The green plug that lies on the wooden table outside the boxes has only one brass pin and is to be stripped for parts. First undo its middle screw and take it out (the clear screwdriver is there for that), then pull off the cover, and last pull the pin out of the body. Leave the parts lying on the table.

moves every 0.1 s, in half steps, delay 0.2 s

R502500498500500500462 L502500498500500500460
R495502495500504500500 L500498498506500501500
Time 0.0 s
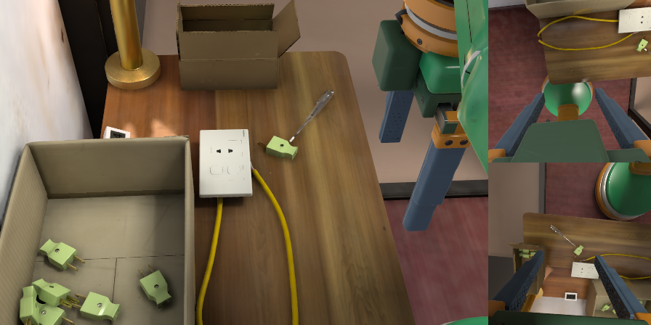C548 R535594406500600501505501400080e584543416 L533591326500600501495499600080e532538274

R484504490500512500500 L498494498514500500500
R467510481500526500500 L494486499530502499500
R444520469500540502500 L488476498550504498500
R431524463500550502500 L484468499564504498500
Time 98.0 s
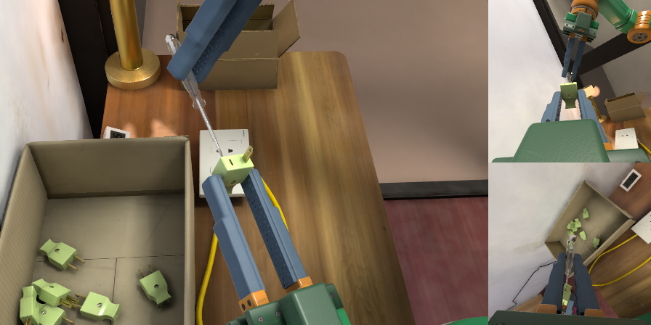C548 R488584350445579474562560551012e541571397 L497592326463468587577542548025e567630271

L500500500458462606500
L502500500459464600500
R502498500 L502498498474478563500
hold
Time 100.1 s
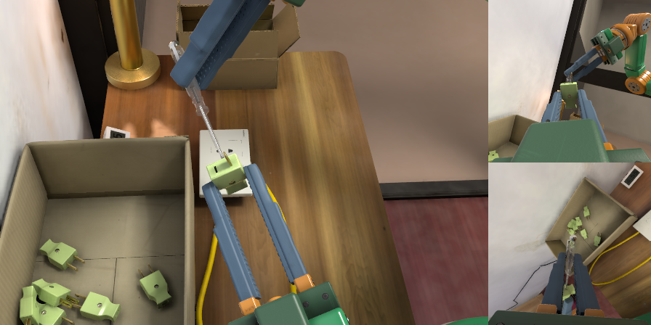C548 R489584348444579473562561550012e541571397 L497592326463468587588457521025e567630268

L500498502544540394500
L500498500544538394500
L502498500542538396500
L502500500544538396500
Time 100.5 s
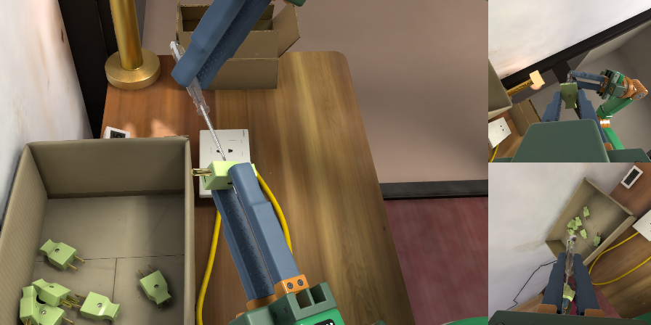C548 R489584348444579473562561550012e541571397 L497592326464467587532408479025e567629266

R502500498 L502500500544538394500
L502498500544538394500
L502498500542538396500
R500498498 L502498500544538396500
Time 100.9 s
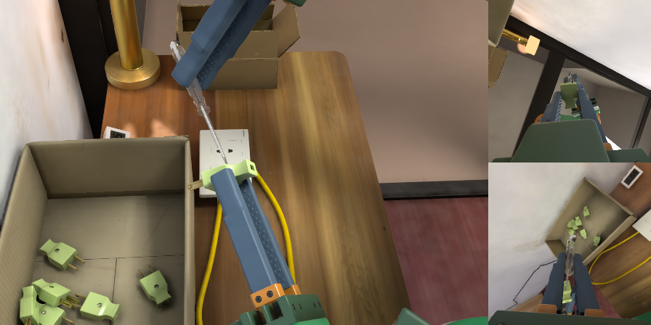C548 R489584348445579473562561550012e541571397 L497592326463467587443434451025e566628261

L502498500544538394500
R500500498 L502500500541536400500
R500498502 L502500500526522437500
R499496506 L502500500508506485500
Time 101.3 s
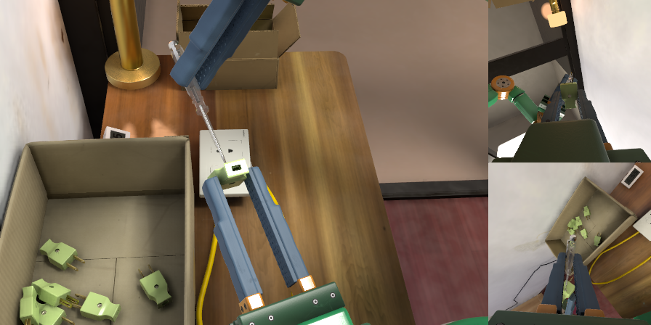C548 R489584348445579473562561550012e541571397 L497592326463468587408499461025e565627257

R497496509 L502498500482486541500
R499498506 L502500500465470583500
R501498504 L502500500460464602500
L502498500458462606500
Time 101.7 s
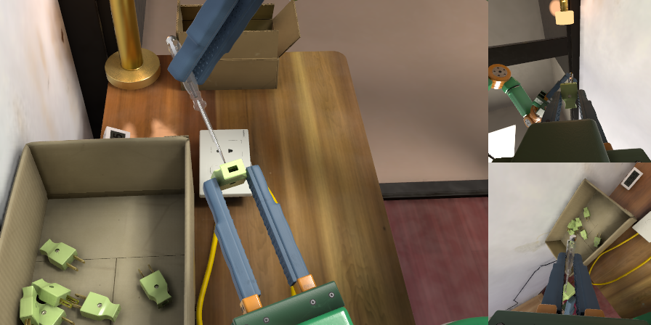C548 R488584349445579473562561550012e541571397 L497592326463468587409496460025e565627256

L500498500458462604500
R504500499 L500500498456462606500
L502500498456462606500
L502500500456462606500
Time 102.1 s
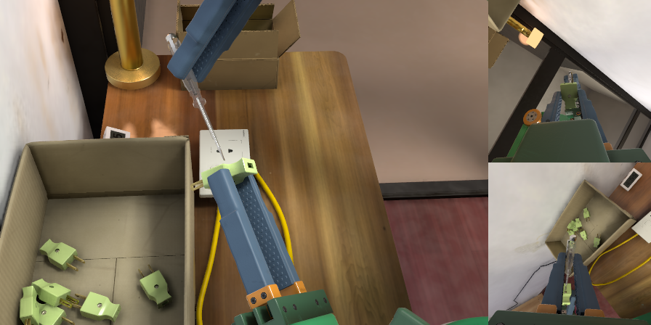C548 R489584350445579473562561550012e541571398 L497592326463467587464419454025e566629263

L502500500456462606500
L502500500458462604500
L500500498456462606500
L500498498456462606500
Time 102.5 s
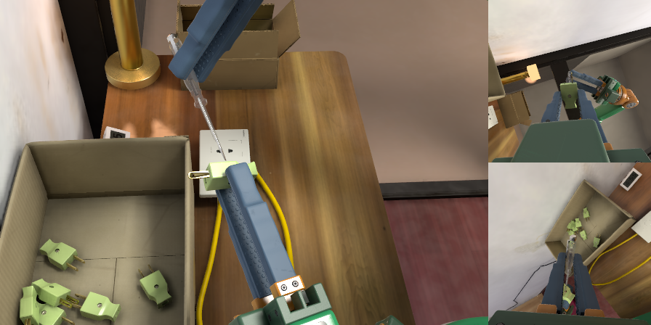C548 R489584350445579473562561550012e541571398 L497592326464467587544411485025e567629267

R500500500 L502498500458462604500
L502498500458462606500
R500500498 L502500500456462606500
L502500498456462606500
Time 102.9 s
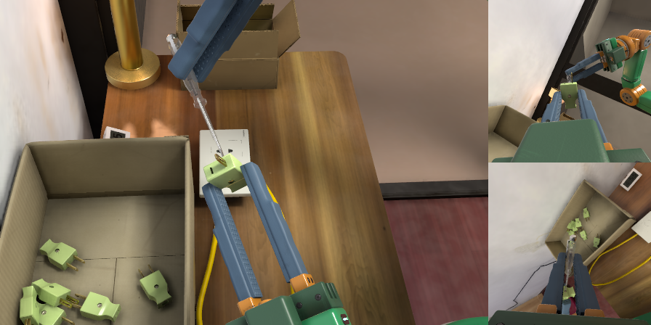C548 R489584350445579473562561550012e541571398 L497592326463468587589460522025e567629269

L502500498458462604500
L502500500458462606500
L502498500456460606500
R500500498 L500500498456462606500
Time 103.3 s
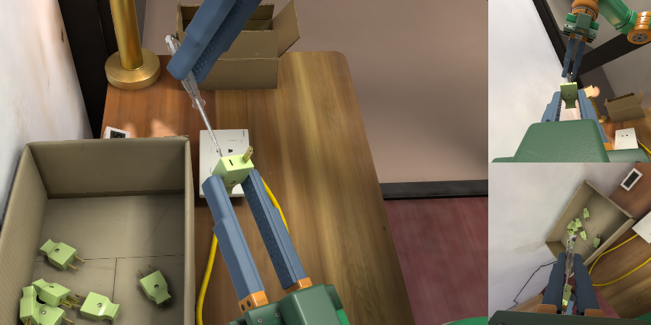C548 R488584350445579473562561550012e541571398 L497592326463468587577542548025e567630271

R500498498 L500500498456462606500
L502498500461464599500
L502498500476478563500
hold
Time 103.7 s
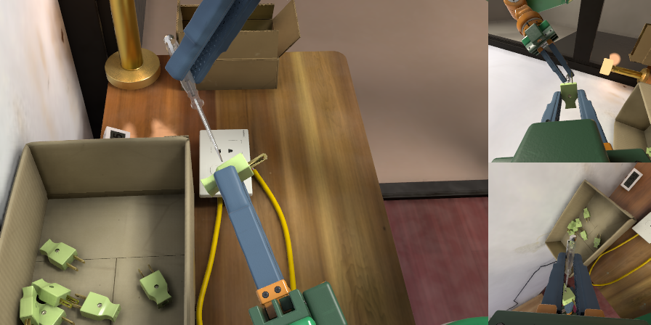C548 R488584350445579473562561550012e541571397 L497592326463468587499594534025e567630273

L502500498499498504500
hold
hold
hold
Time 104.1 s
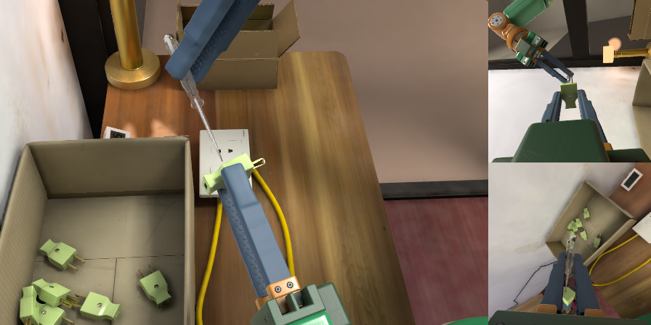C548 R488584350445579473562561550012e541571397 L497592326463468587489595530025e567630273

hold
R505502493
R506504487e500498500 L502500500503504493500
R506504489e500498500 L502500500518516459500
Re500500500 L502500498534528420500
R504500497 L502500500541536400500
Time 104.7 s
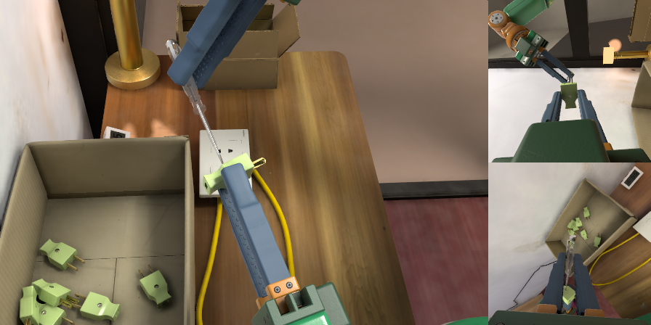C548 R489584348444579473562561550012e541571397 L497592326463467587502593536025e567629273

L502498500542538396500
L502498500540538396500
R504500497 L502500500542538396500
L502500500542538398500
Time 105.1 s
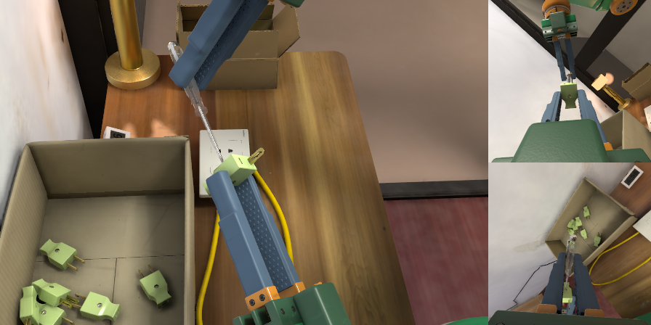C548 R489585348445579473562561550012e541571397 L497592326463467587564558549025e567630271

R504500499 L500500500542538396500
R504498499 L500498500542538396500
L502498502542536396500
L502498500542536398500
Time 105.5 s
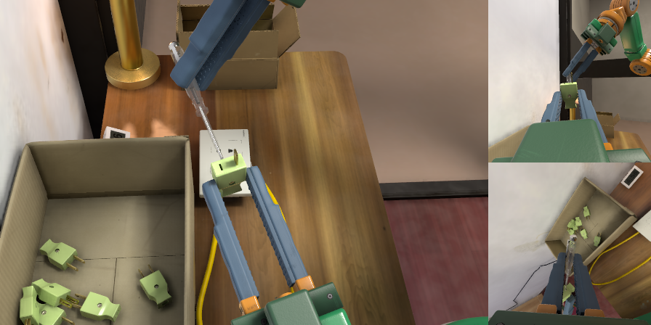C548 R489585348444579473562561550012e541571397 L497592326464468587593481532025e567629269

L502500500541536402500
L502500500525524439500
L500498500509508478500
hold
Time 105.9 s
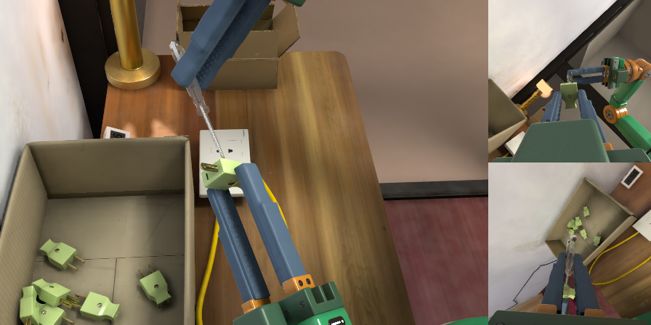C548 R489585348444579473562561550012e541571397 L497592326464468587558418494025e567629266

hold
R500500502
R499500504
R500500502 L502500500
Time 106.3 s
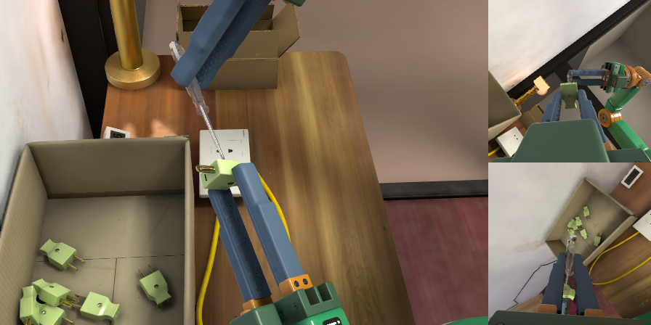C548 R489585348445579473562561550012e541571398 L497592326463468587556418493025e567629266

R503500495 L502500500503502493500
L502500500516514463500
R503500495 L502500500529526430500
L502500500535532413500
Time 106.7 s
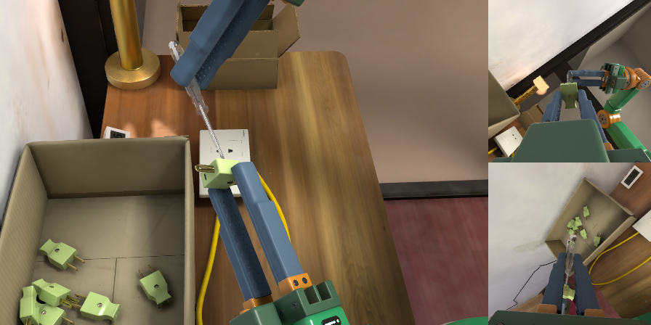C548 R489585348444579473562561550012e541571398 L497592326463467587552415490025e567629266

L502498500536532411500
L502498500536532411500
L502500500538534409500
R502498498 L502500502538534409500
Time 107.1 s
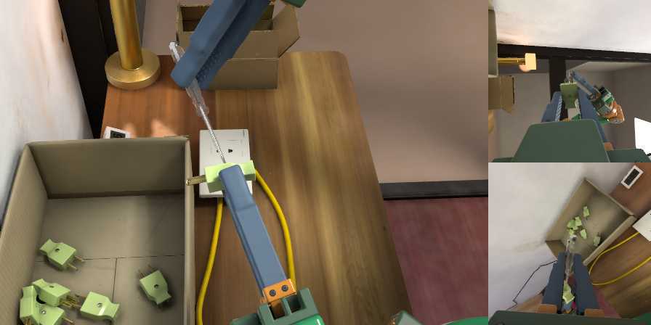C548 R489585348444579473562561550012e541571398 L497592326463467587480411458025e566628263

L500498500536532409500
L502498500536532411500
L502498500538532411500
L502500502538532409500
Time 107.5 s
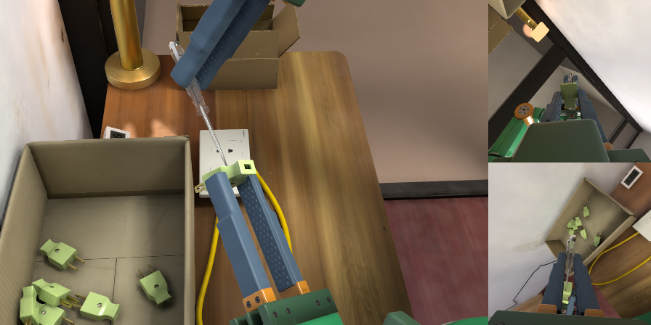C548 R489584348445579473562560550012e541571397 L497592326463468587428451451025e566628260

R500500498 L500500500535530415500
R498498502 L502500500522520446500
R497496507 L502498500504506487500
R499496508 L502498500482486541500
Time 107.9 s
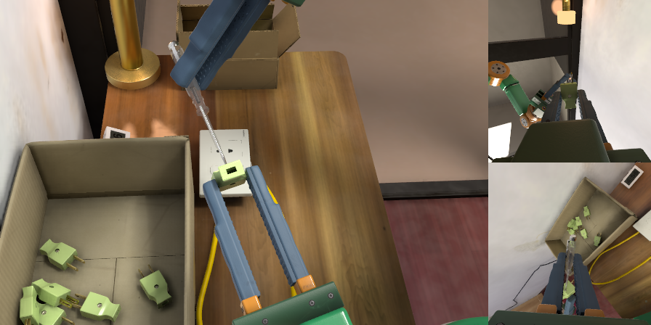C548 R489584348445579473562561550012e541571397 L497592326463467587407516466025e565626256

R499496506 L502498500467470584500
R501498504 L502500500460462604500
L500500500458462606500
L500500498456462606500
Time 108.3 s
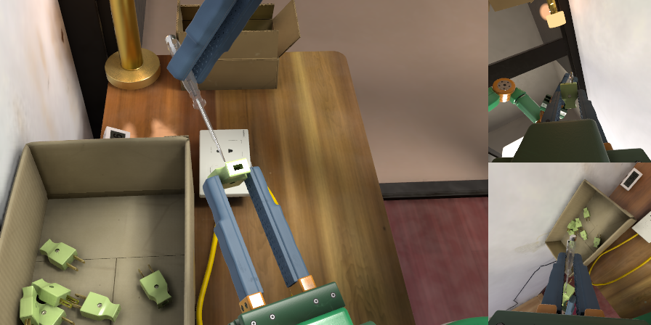C548 R488584350445579473562561550012e541571398 L497592326463467587414476455025e565627258

R502500500 L502500498456462604500
L502498500456462604500
L502498500456462606500
L502500500458462606500
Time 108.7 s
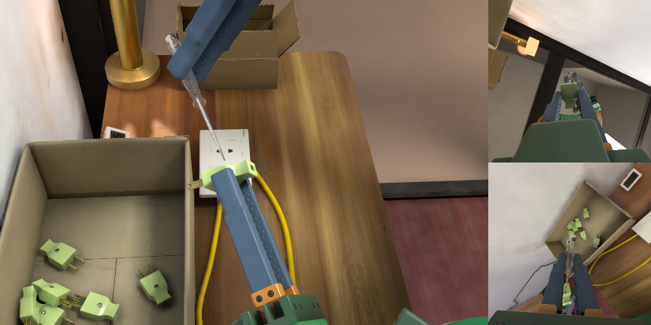C548 R488584350445579473562561550012e541571398 L497592326463468587484410460025e566629264

L502500500458462606500
L500500498456462606500
L500500498456462604500
L502500500456462604500
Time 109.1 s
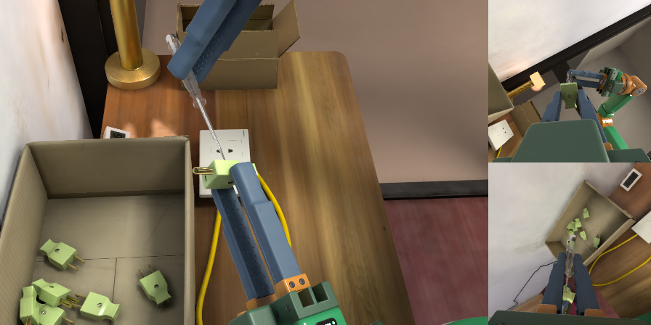C548 R488584350445579473562561550012e541571398 L497592326464467587562421496025e567629267

L502498500456462606500
R502500498 L502498498456462606500
L502498498458462606500
R500500498 L502500500458462606500
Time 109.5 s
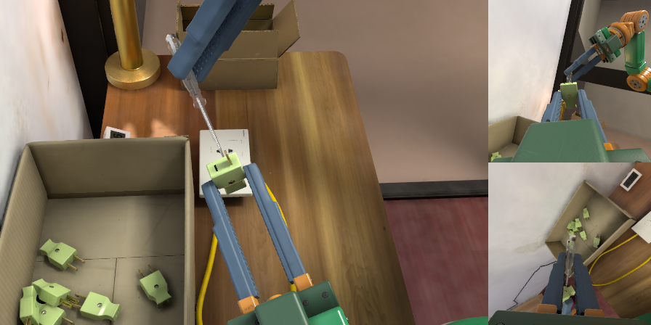C548 R488584350445579473562561550012e541571398 L497592326464468588593480532025e567629269

L502500500458462606500
L502500500456462606500
L500500498456462606500
L500500498456462606500
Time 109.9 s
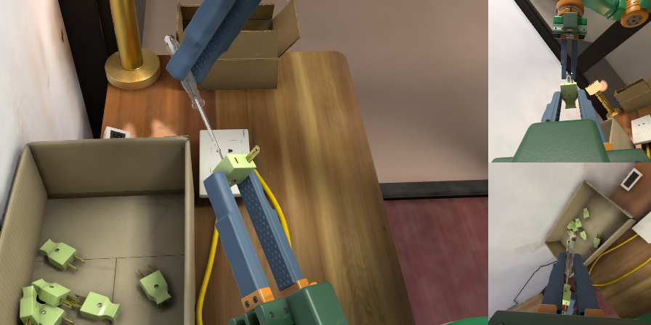C548 R488584350445579473562561550012e541571398 L497592326463468587556567548025e567629272

L502498498461464599500
L502498500476476563500
L502500500492492524500
hold
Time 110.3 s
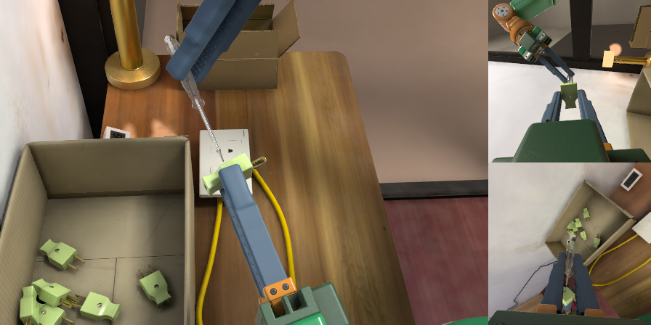C548 R488584350445579473562561550012e541571398 L497592326463468587491595531025e567629273

hold
R503500491
R506502487 L502498500503502493500
R506504489 L502498498517514457500
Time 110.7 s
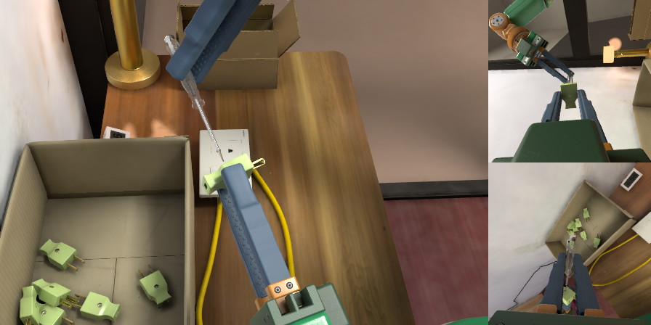C548 R488584349445579473562561550012e541571398 L497592326463467587488595531025e567629273

L502500498532530420500
L502500500541536400500
L502500500542536398500
L502498500542538396500
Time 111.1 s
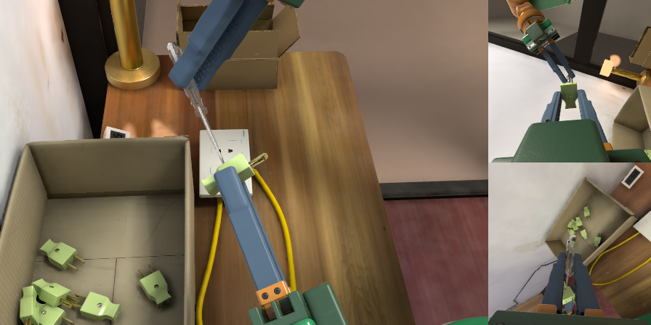C548 R489585348444579473562561550012e541571397 L497592326463468587530585544025e567629272

R504500499 L502498500539536404500
L502500500525522439500
L502500500508508476500
R502498498 L502500500501502496500
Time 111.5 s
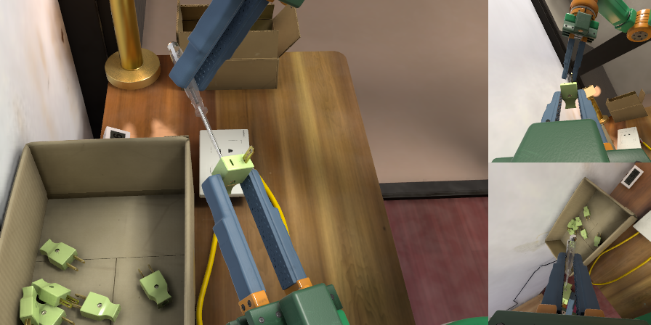C548 R489585348444579473562561550012e541571397 L497592326463468587585525545025e567629270

hold
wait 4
R504500497
hold
L500498500
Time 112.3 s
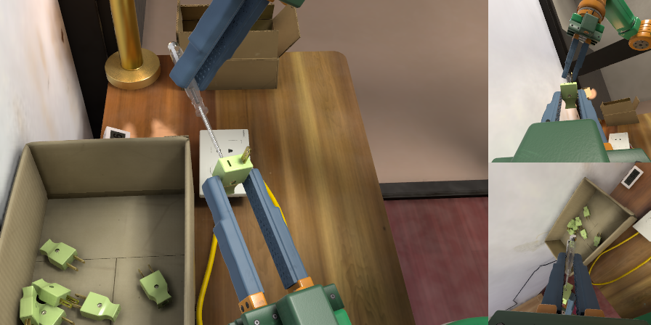C548 R489585348444579473562561550012e541571397 L497592326463468587586523545025e567629270

R501498496500500500500
hold
L502500502509506480500
R504500497 L502500502523520442500
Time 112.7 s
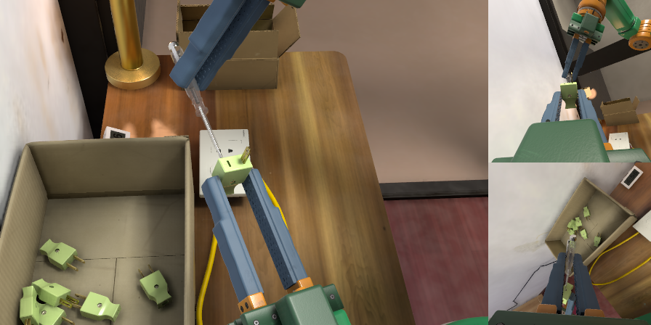C548 R489585348444579474562561550012e541571397 L497592326463468587586524545025e567629270

L502498502535532415500
R504500497 L500498502540536406500
L502498502539536404500
L502498500539534403500e497500496
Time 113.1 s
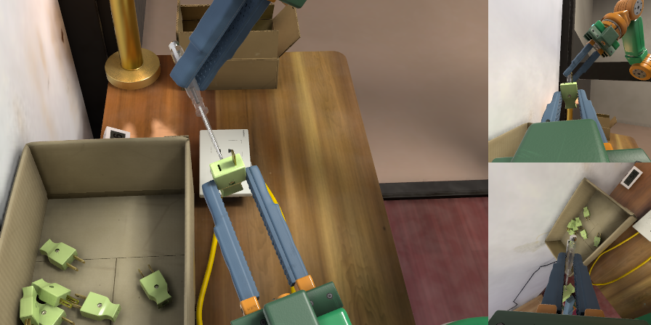C548 R489585348444579474562561550012e541571397 L497592326463468587592476530025e567629269

L502498500539534404500
L500498502539536404500
L500498502539536404500
L502500502539534404500
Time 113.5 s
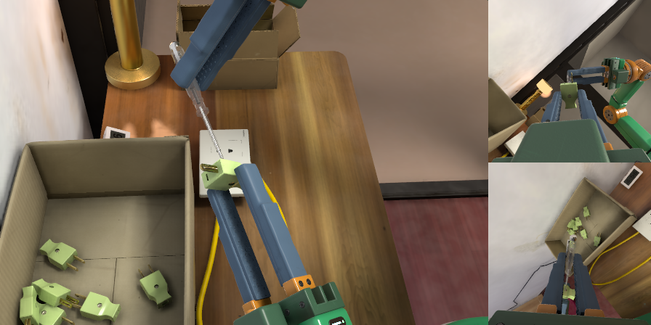C548 R489585348444579474562561550012e541571397 L497592326463468587556418493025e567629268

L502500502539534404500
L502498502539536404500
L500498500539534404500
L500498500539534404500
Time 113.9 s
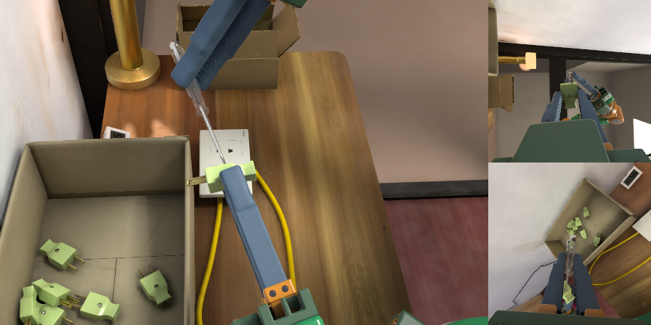C548 R489585348444579474562560550012e541571397 L497592326464468587486409460025e567629265

R503498495 L502498502539534404500
L502498502539534404500
R501500496 L502498502539534404500
L502498502539534404500
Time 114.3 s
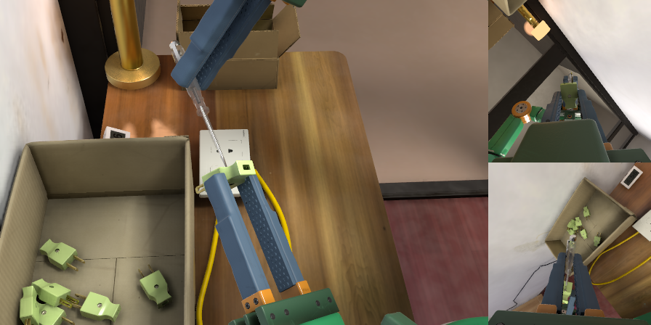C548 R489584348444579474562560550012e541571397 L497592326463467587425456451025e566628261

R500500500 L502498502531528426500
R499498504 L502498502516514463500
R497496507 L500498502496496513500
R497496509 L502500500474476565500
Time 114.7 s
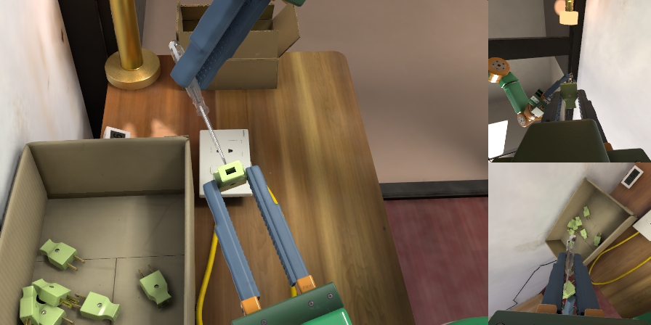C548 R489584348444579473562561550012e541571397 L497592326463467587407517467025e566627257

L502500498461466596500
L502498498458462604500
R502500500 L500498500458462606500
L502500500456462606500
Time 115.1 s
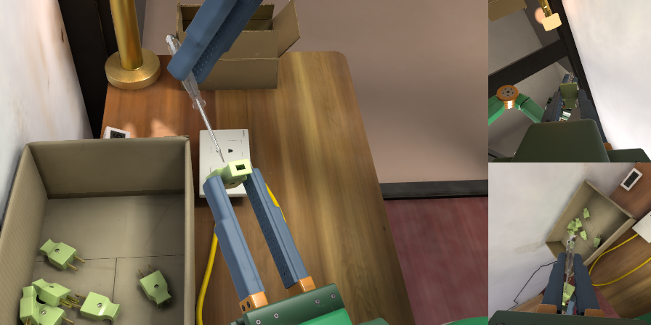C548 R488584349444579473562561550012e541571398 L497592326463467587419466453025e566628260

L502500500456462604500
R504500499 L502500498456462606500
L502498500456462606500
R502500500 L500498500456462606500
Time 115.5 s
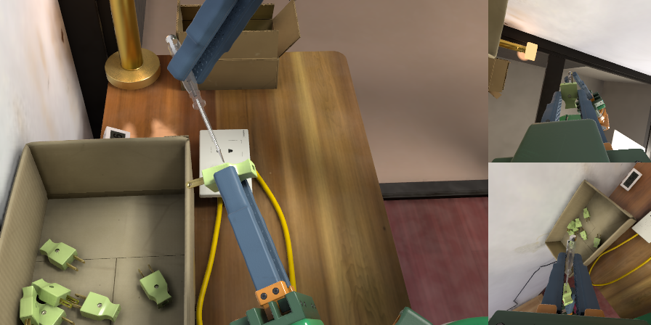C548 R489584350444579473562561550012e541571398 L497592326463467587484410460025e567629265

L502500500458462604500
L502500498458462604500
L502498498456462606500
L500498498456462606500
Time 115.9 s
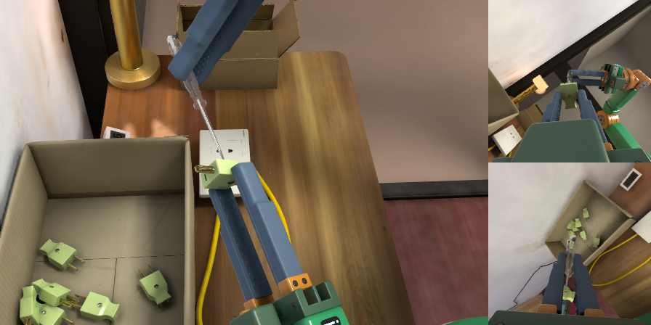C548 R489584350444579473562561550012e541571398 L497592326463467587568427501025e567630269

R500500498 L500500500456462606500
L502500500457462608500
L502500498456462606500
L502500498456460606500
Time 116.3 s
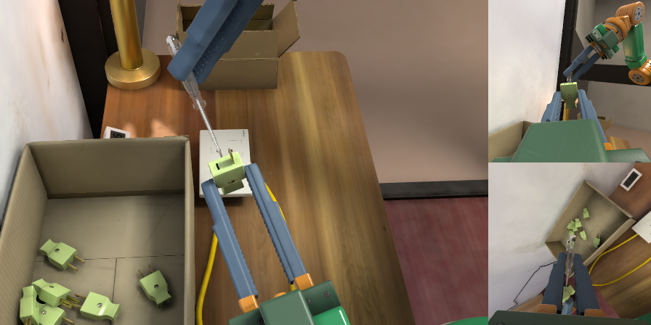C548 R488584350444579473562561550012e541571398 L497592326464468587592501539025e567629271

R500498498 L502498500456460606500
L502500500458462606500
L502500498458464606500
L502498498456462606500
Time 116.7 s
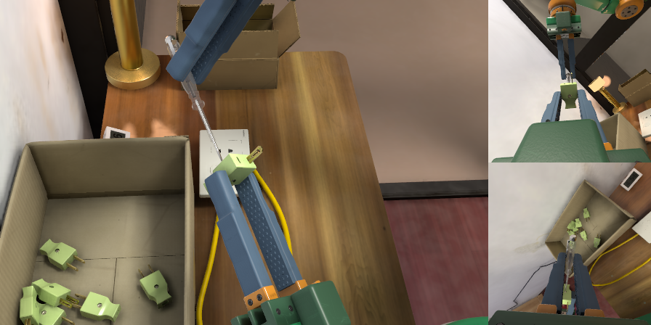C548 R488584349444579473562561550012e541571398 L497592326463468587556568548025e567630272

L500498500467470582500
L502500500484486541500
hold
hold
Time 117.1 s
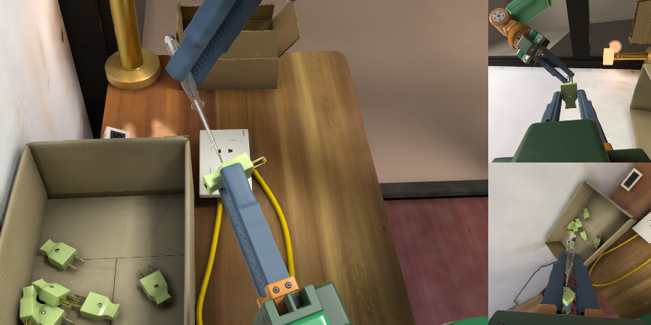C548 R488584349444579473562561550012e541571397 L497592326463468587490595531025e567630273

hold
R509498503
R517498507
R519498507
R517500503500498498500
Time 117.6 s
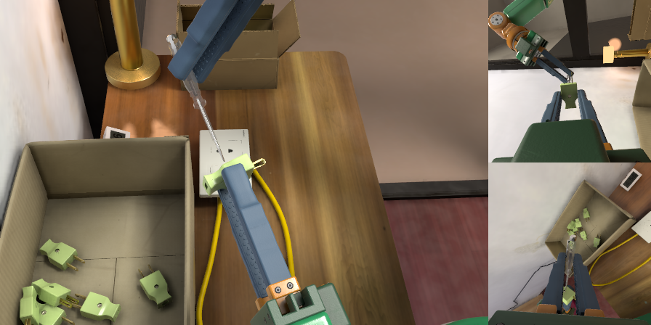C548 R490584350444578473562561550012e542571399 L497592326463468587489595530025e567630273

R512502498
R507502495
R505500493
R505500493
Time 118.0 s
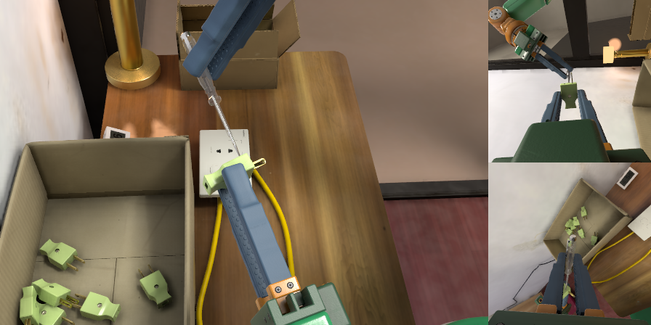C548 R492584351445579473562561550012e543571400 L497592326463468587489595530025e567630273

R505502493
R505502493
hold
hold
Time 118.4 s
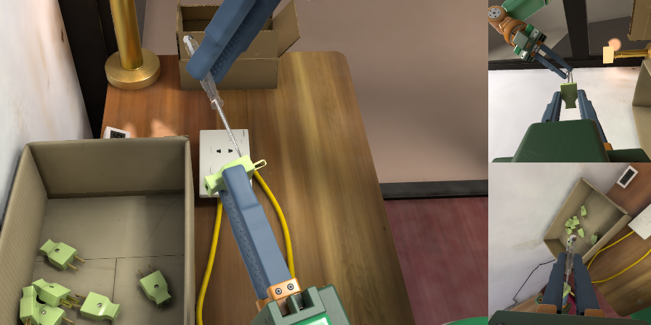C548 R492584350445579473562561550012e543571399 L497592326463468587489595530025e567630273

R505502493
R505502491
R505502491
hold
hold
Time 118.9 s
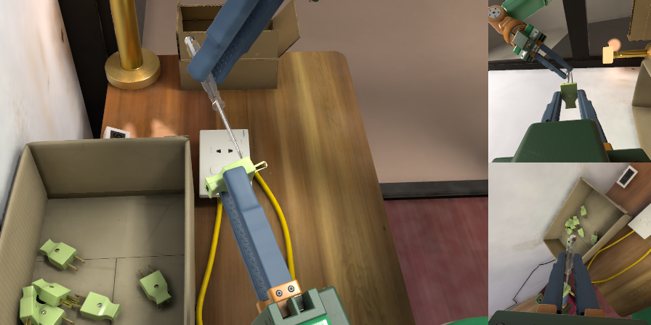C548 R493584350444579474562561550012e542571399 L497593326464468587489595530025e567630273

R505502493
R507502493
hold
hold
